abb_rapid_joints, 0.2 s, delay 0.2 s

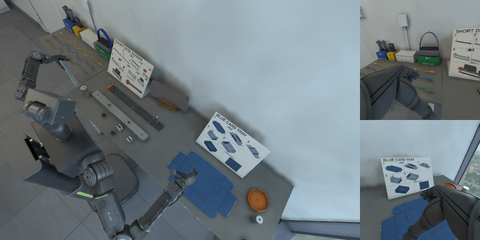R joints -40 59 50 122 68 -58 55, 419 -440 243, 33 46 -82, 82 -58 1, 81, tips 13 -10 103, 18 89 104, 3 90 105, -11 90 102, -24 88 86. L joints -45 57 68 64 100 -63 -6, 260 732 183, 41 -40 -82, -69 -72 0, 81, tips 13 10 103, 18 -89 104, 3 -90 105, -11 -90 102, -24 -88 86. Torso joints 712. Base. Camera 157 -504 1251, 39 29 -87, 75 -65 12
T_ROB_R: MoveAbsJ [-40.5,59.1,50.4,122.3,67.9,-57.6,55.2], vmax, fine, tool0;
T_ROB_R: g_MoveTo 80.6;
T_ROB_R: Set_thumb [12.5,-10.4,103.3];
T_ROB_R: Set_index [17.7,89.1,104.2];
T_ROB_R: Set_middle [3.3,89.7,105.3];
T_ROB_R: Set_ring [-10.5,90.0,102.1];
T_ROB_R: Set_little [-23.7,87.9,85.7];
T_ROB_L: MoveAbsJ [-44.9,56.5,68.5,63.8,99.7,-63.1,-5.9], vmax, fine, tool0;
T_ROB_L: g_MoveTo 80.6;
T_ROB_L: Set_thumb [12.7,10.3,103.3];
T_ROB_L: Set_index [17.7,-89.0,104.3];
T_ROB_L: Set_middle [3.3,-89.5,105.3];
T_ROB_L: Set_ring [-10.5,-90.1,102.1];
T_ROB_L: Set_little [-23.6,-87.9,85.7];
Set_torso [711.8];
Set_base [0.0,0.0,0.0];

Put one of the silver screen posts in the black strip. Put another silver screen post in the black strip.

T_ROB_R: MoveAbsJ [-40.4,59.2,50.4,122.7,67.6,-57.7,55.7], vmax, fine, tool0;
T_ROB_R: Set_thumb [12.5,-10.3,103.3];
T_ROB_R: Set_index [17.8,89.0,104.3];
T_ROB_R: Set_middle [3.3,89.6,105.3];
T_ROB_R: Set_ring [-10.6,89.9,102.2];
T_ROB_R: Set_little [-23.7,87.8,85.8];
T_ROB_L: MoveAbsJ [-44.5,56.9,68.1,62.8,100.0,-63.2,-6.4], vmax, fine, tool0;
Set_base [48.5,-101.1,5.0];
